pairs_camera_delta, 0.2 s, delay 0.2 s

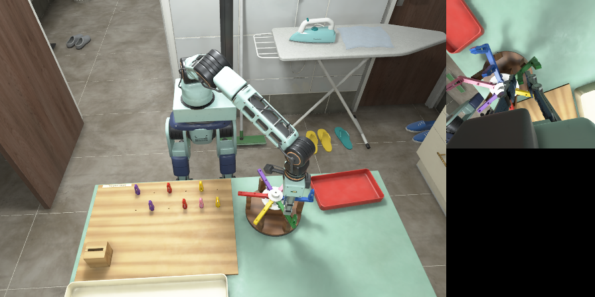R 221 196 1131, 2 67 74, -12 74 -66, 26. Base. Camera 1131, -2 -67 -74

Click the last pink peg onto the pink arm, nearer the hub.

position x=-24 y=-40 z=-33 rotation rx=+0.0 ry=-0.5 rz=-0.6 grip=+11 | base forward=+0 left=+0 turn_left=+0.0
